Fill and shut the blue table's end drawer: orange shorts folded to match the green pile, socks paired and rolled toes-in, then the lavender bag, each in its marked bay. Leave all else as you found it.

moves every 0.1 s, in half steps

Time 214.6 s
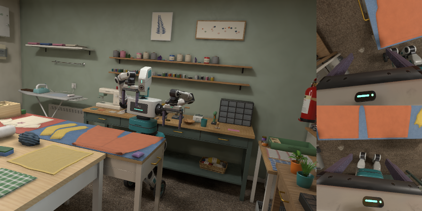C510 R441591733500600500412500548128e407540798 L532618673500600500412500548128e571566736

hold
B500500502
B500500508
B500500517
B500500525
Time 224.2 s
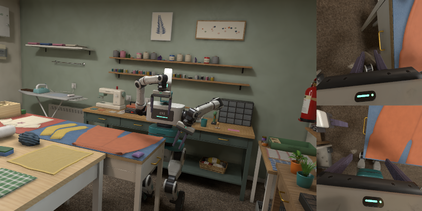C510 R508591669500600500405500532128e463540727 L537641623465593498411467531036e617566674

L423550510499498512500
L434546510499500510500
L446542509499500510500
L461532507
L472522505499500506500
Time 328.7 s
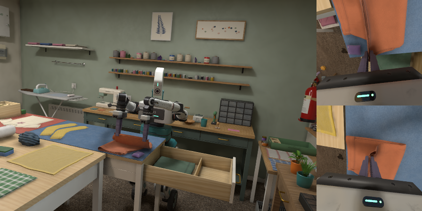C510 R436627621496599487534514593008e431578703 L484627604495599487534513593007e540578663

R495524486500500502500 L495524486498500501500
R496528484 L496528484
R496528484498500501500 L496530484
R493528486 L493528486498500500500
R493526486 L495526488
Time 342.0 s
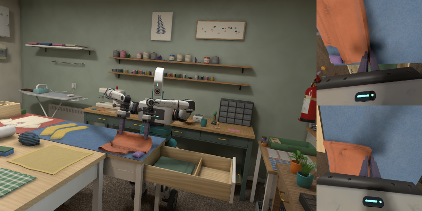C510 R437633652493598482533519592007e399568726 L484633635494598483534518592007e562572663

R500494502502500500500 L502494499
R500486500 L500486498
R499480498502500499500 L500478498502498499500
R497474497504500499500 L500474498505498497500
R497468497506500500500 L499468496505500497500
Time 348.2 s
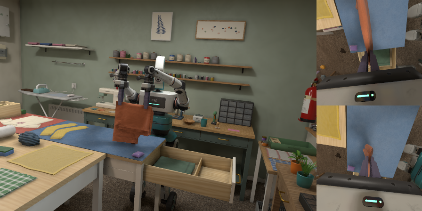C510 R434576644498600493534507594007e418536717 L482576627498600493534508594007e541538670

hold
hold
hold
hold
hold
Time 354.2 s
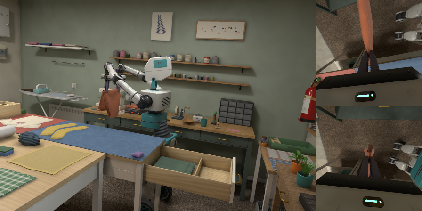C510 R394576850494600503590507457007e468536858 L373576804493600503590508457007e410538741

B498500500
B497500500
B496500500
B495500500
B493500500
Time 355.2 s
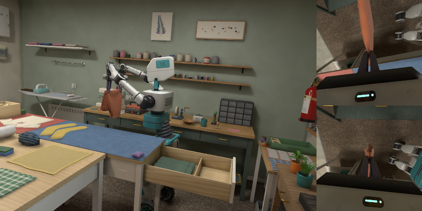C510 R401576847494600503590507457007e474536855 L379576801493600503590507457007e415538738

B490500500
B490500500
B490500500
B490500500
B490500499
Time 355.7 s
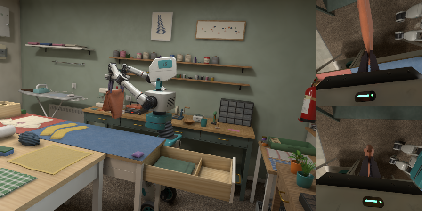C510 R406576844494600503590507457007e479536853 L384576799493600503590508457007e420538735

B490500499
B491500500
B492500501
B493500500
B494500500
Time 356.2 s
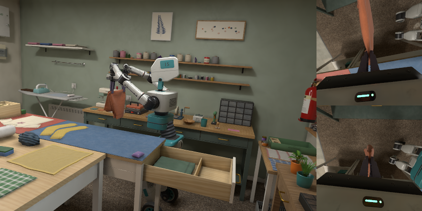C510 R410576842494600503590507457007e483536851 L388576797493600503590508457007e425538733

B495500500
B496500500
B497500500
hold
hold
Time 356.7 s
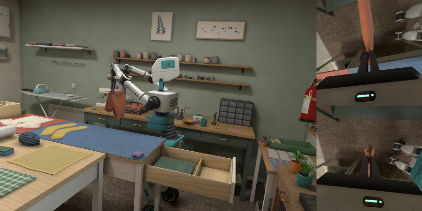C510 R412576842494600503590507457007e485536850 L390576796493600503590508457007e427538733

hold
R500500500 L500500500
hold
hold
hold
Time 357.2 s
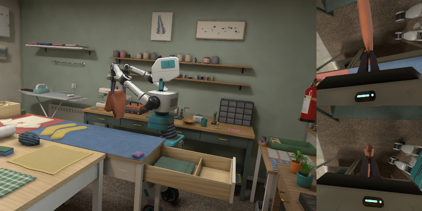C510 R411576842494600503590507457007e485536850 L390576796493600503590508457007e427538733

hold
hold
hold
hold
hold
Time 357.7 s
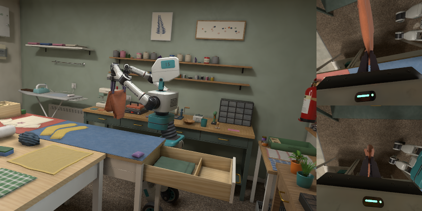C510 R411576842494600503590507457007e485536850 L390576796493600503590508457007e427538733

hold
R500500500 L500500500
hold
hold
hold
hold
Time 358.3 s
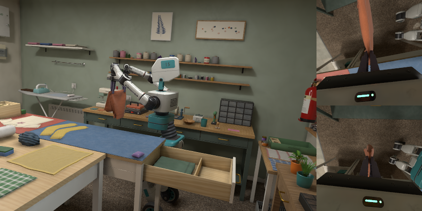C510 R411576842494600503590507457007e485536850 L390576796493600503590508457007e427538733

hold
hold
hold
hold
hold
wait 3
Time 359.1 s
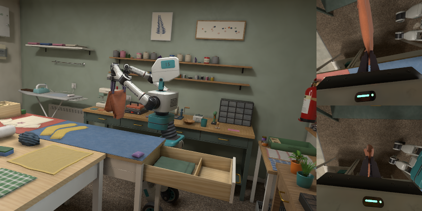C510 R411576842494600503590507457007e485536850 L390576796493600503590508457007e427538733

hold
hold
hold
B500500506
B500500519
B500500536
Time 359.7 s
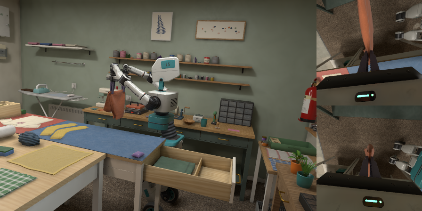C510 R408576837494600503592507460007e482536849 L388576791493600503592508461007e427538730

R499498496 L499498496 B500500550
R499498496 L500498494 B500500560
B500500565
B500500564
R500498500 B500500558
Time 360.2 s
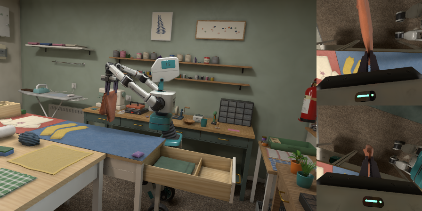C510 R393576807494600502598506483007e463536836 L384576758493600501598508483007e436538708

B500500548
B500500534
R501500502 B500500517
R501500504 L501500504 B498500504
B491500499
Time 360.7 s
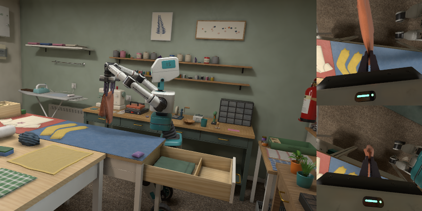C510 R389576796494600501599506491007e455536829 L385576746493600500599507492007e442538699

R501498502 L501498502 B483500499
B474500500
B466500500
B459500500
B453500500
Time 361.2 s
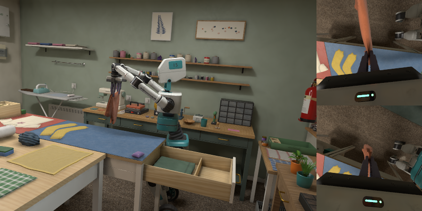C510 R407576795494600501599506491007e470536828 L403576745493600500599507492007e457538698

B447500500
B442500500
B438500500
B434500500
R502498500 B432500500
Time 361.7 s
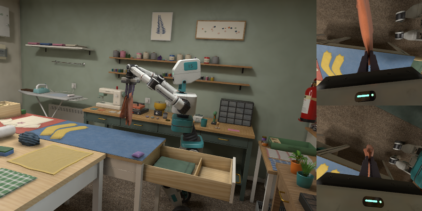C510 R441576791494600501599506491007e503536825 L437576741493600500599507492007e490538695

B432500500
B433500500
B434500500
B435500500
B438500500
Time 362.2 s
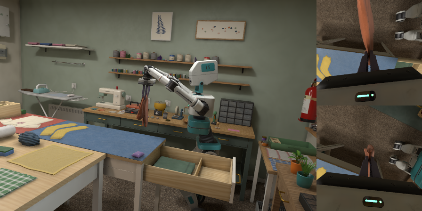C510 R479576788493600501599507491007e541536822 L475576738492600500599508492007e528538692

B443500500
L498500500 B449500500
B454500500
B461500500
B468500500
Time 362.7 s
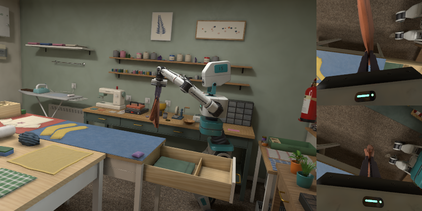C510 R505576786493600501599507491007e569536820 L501576736492600500599508492007e556538689

B476500500
B484500500
B493500500
B499500503
B501500509
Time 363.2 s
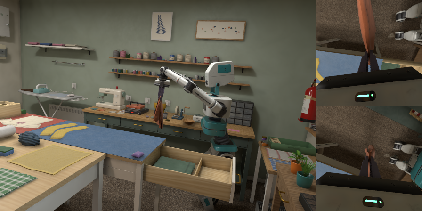C510 R510576784493600501599507492007e576536819 L506576734492600500599508492007e563538688

B500500518
B500500527
R501498496 L501498496 B500500536
B499500544
B499500551
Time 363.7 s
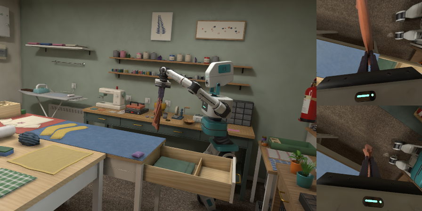C510 R506576766494600500600506505007e568536810 L509576716493600499600507505007e570538679

L502498499500498500500 B500500557
B500500562
R499500498500498500500 L500500498 B500500567
B500500572
B500500576
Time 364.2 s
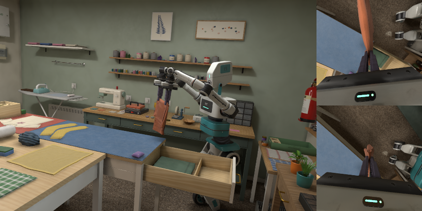C510 R506576729494600498595506531007e555536788 L521576681493600497595507532007e590538662

B500500578
B500500579
B500500579
B500500579
B500500577
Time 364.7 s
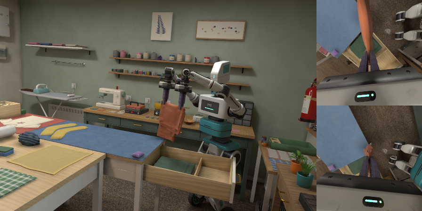C510 R516576691495600497583506556007e546536758 L544576649494600496582507556007e618538649

B500500575
B500500571
B500500567
R500498502 B500500562
B500500556
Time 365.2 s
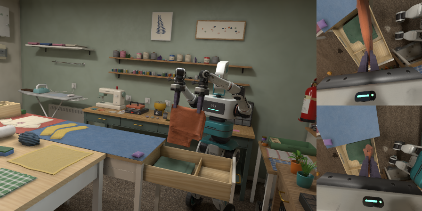C510 R538576655496600495563506578007e547536731 L577576624495600494562507578007e645538645

B500500549
B500500541
B500500533
L498500501 B500500526
R497500503 B500500518
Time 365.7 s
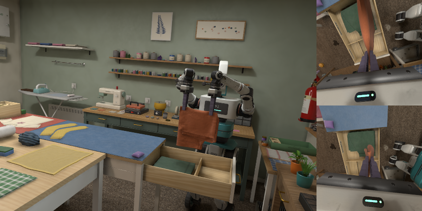C510 R550576642496600495552506585007e550536716 L593576616496600494552507585007e660538646

L498498501 B500500509
R498498501 B504500497
B514500482
B527499466
R494504499500502500500 L495504497 B539498453
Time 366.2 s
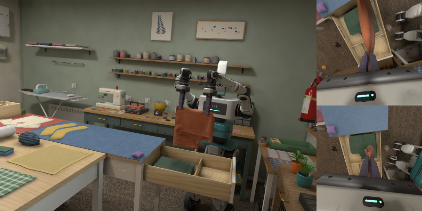C510 R540576641496600495557507582007e545536715 L581576613496600494556508582007e653538641

B547498442
R496500501 B552497435
L500500502500502500500 B554497433
B552497436
B546497443
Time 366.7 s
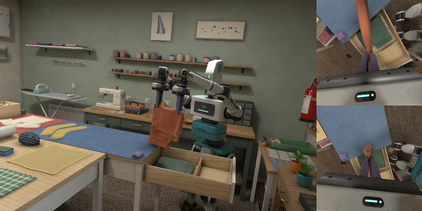C510 R499576648495600496576507565007e523536718 L532577610495600495575507565007e609538620

R503498503 B537498454
B526499468
B513500484
R507496498 L507496498
hold
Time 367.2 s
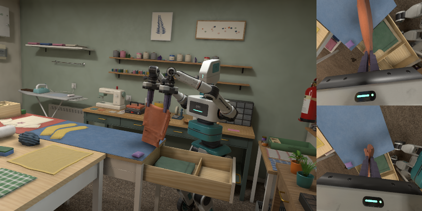C510 R487576652494600496581507559007e514536721 L516576612494600496580507559007e589538614

hold
hold
hold
hold
hold
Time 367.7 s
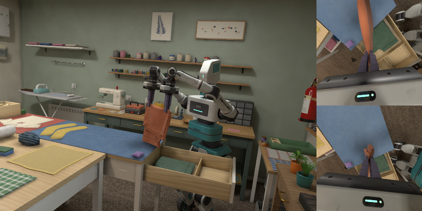C510 R487576652494600496581507559007e514536721 L516576612494600496580508559007e590538614

hold
hold
hold
hold
hold
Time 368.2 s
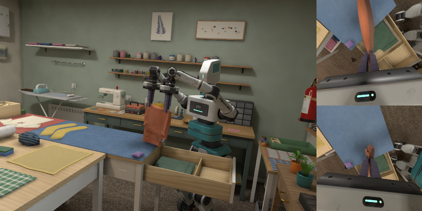C510 R487576652494600496581507559007e514536721 L516576612494600496580507559007e590538614

hold
hold
hold
hold
hold
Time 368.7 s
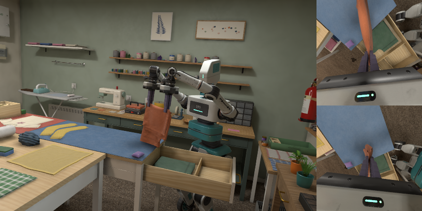C510 R487576652494600496581507559007e514536721 L516576612494600496580507559007e590538614

hold
hold
hold
hold
hold
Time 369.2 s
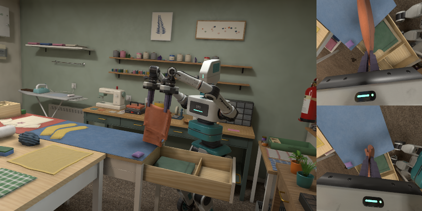C510 R487576652494600496581507559007e514536721 L516576612494600496580507559007e590538614

hold
hold
hold
hold
hold
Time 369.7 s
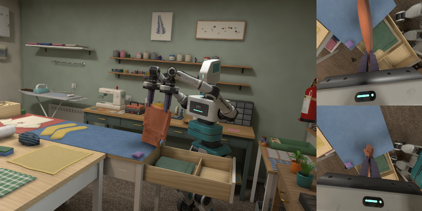C510 R487576652494600496581507559007e514536721 L516576612494600496580507559007e590538614

hold
hold
hold
hold
hold
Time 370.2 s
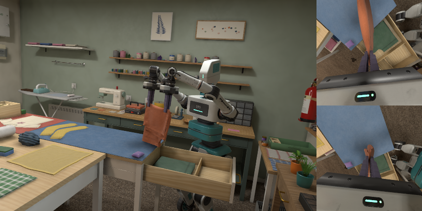C510 R487576652494600496581507559007e514536721 L516576612494600496580507559007e590538614

hold
hold
hold
hold
hold
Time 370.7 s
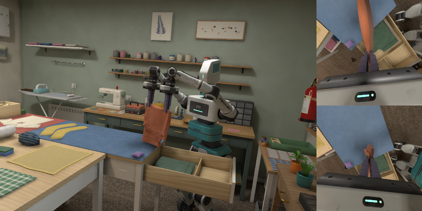C510 R487576652494600496581507559007e514536721 L516576612494600496580507559007e590538614

hold
hold
hold
hold
hold
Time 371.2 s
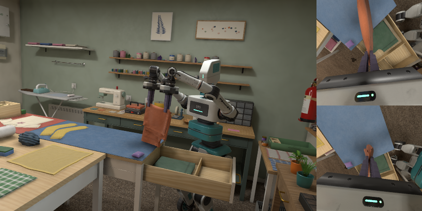C510 R487576652494600496581507559007e514536721 L516576612494600496580507559007e590538614

hold
hold
hold
hold
hold
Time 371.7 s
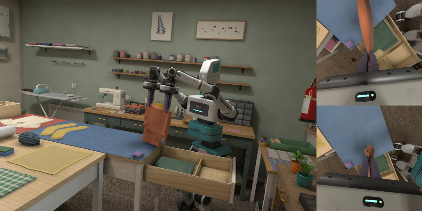C510 R487576652494600496581507559007e514536721 L516576612494600496580507559007e590538614

hold
R508500500500502500500 L507500498500502500500
R515500498500504500500 L512500493500504498500
R523498498500506498500 L519498488500508498500
R530498497500508498500 L524498486500510498500
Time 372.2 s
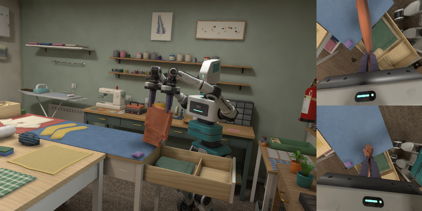C510 R490576652495600497582506556007e514535721 L519576610495600496582507556007e592538612

R536498495502510499500 L530498481500510498500
R540500496502510499500 L534500480503512497500
R544500497503512497500 L536500478503514497500
R542498496501512496500 L536500478501514496500
R542500496500512498500 L534500478501514494500
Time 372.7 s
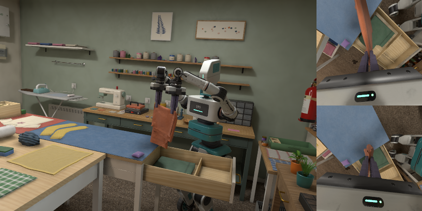C510 R503576649497600498588504547007e516533721 L528576605497600499589503545007e599539604

R542500498502512499500 L532500479501514494500e522498487
R542500498503512497500 L532502479499514496500e524492487
R544500499503512497500 L531500477499512496500e525488492
R542500498502512499500 L528500478499512496500e520492493
R542500498502514499500 L528500480499514496500e517498490
